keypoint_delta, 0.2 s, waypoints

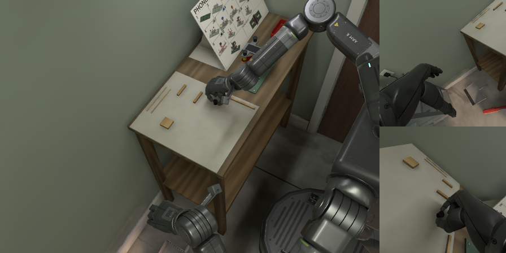R -11 1081 816, -5 100 3, -84 -6 54, 11, tips 15 29 124, 15 65 126, 6 44 74, -10 40 66, -21 39 59. L -138 939 295, 0 100 0, 82 0 -57, 96, tips 15 12 123, 21 -106 124, 4 -106 125, -13 -107 122, -28 -104 102. Base. Camera 1926, -9 84 54, 99 10 0

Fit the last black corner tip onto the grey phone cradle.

R499500500493499506510501496t500506500i501490499m500500500l500500500 L501500500499500501499499501 B500500500
